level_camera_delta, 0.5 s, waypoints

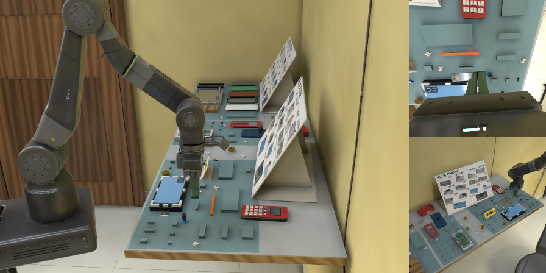R -55 635 1095, 0 100 -1, -4 -1 -100, 3. Base. Camera 712, -2 39 92, 100 4 0

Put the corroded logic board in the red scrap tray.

R552501698500492500497 B500500500
